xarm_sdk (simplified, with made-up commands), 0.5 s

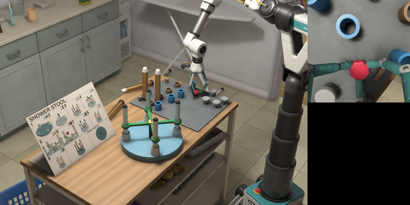R 196 -545 36, 0 0 -100, -93 -37 0, 33, tips 0 -21 197, 20 12 198, -21 13 198. Base. Camera 1615 1197 1383, -46 -71 -54, -84 54 0
arm.set_servo_cartesian([196.4, -545.1, 35.8, 180.0, -0.1, -68.6])
arm.set_gripper_position(158)
arm.move_thumb(0.0, -20.8, 197.3)
arm.move_index(19.7, 12.1, 198.2)
arm.move_middle(-20.5, 12.6, 198.4)
base.move(0.0, 0.0, 0.0)

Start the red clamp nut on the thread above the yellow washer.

arm.set_servo_cartesian([206.3, -541.0, 71.7, 180.0, -0.1, -68.1])
arm.set_gripper_position(195)
arm.move_thumb(0.0, 15.2, 182.3)
arm.move_index(-28.1, -16.7, 172.2)
arm.move_middle(27.5, -16.4, 171.4)
base.move(0.1, -0.1, 0.0)
